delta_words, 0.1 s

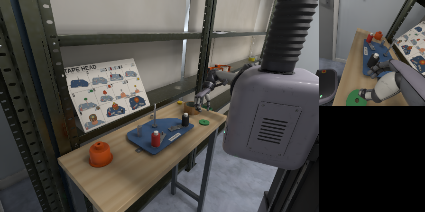R 239 384 813, 14 91 -40, -94 -1 -34, 36, tips 12 15 105, 20 63 105, 5 63 105, -8 34 56. Base. Camera 1370, 1 41 91, 100 -2 0

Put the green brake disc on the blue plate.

R right 9 down 28 away 8 cw 1 tipright 1 close 1t500500500i500499500m500500500r500500500 B500500500
